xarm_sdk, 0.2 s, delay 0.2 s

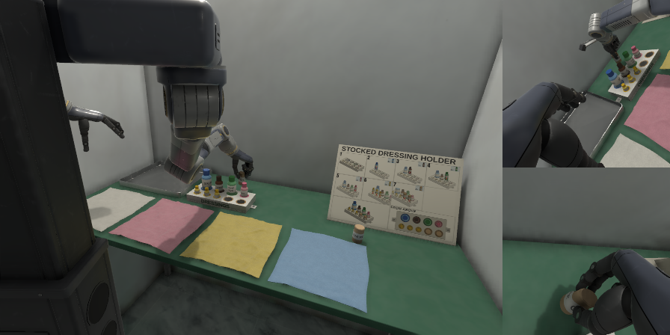R 647 -300 85, 1 -1 -100, 50 -87 2, 17, tips 15 30 124, 24 61 125, 6 63 125, -10 40 63, -21 39 57. L 432 173 288, 16 -21 -97, -60 76 -26, 96, tips 15 12 123, 21 -106 124, 4 -106 125, -13 -107 122, -28 -104 102. Base. Camera -436 -315 541, 93 -2 -36, -1 -100 3
right.set_servo_cartesian([646.5, -299.5, 85.1, 179.0, -0.2, 29.8])
right.set_gripper_position(154)
right.move_thumb(14.8, 29.6, 123.8)
right.move_index(23.9, 60.9, 125.3)
right.move_middle(6.4, 63.1, 124.9)
right.move_ring(-10.0, 40.2, 62.7)
right.move_little(-21.0, 39.3, 56.9)
left.set_servo_cartesian([432.4, 173.3, 288.4, -165.1, -0.2, -141.8])
left.set_gripper_position(850)
left.move_thumb(15.1, 12.0, 123.1)
left.move_index(21.1, -105.7, 124.2)
left.move_middle(4.0, -106.2, 125.3)
left.move_ring(-12.5, -106.9, 121.6)
left.move_little(-28.1, -104.4, 102.2)
base.move(0.0, 0.0, 0.0)

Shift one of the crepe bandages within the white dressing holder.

right.set_servo_cartesian([645.3, -298.4, 142.8, 179.0, 0.0, 29.9])
right.set_gripper_position(134)
right.move_thumb(14.8, 31.4, 123.4)
right.move_index(23.7, 60.3, 124.9)
right.move_middle(6.4, 62.7, 125.2)
right.move_ring(-10.2, 40.7, 62.8)
right.move_little(-21.0, 39.3, 57.3)
left.set_servo_cartesian([432.3, 173.4, 288.4, -165.1, -0.2, -141.8])
base.move(0.0, -0.1, 0.0)
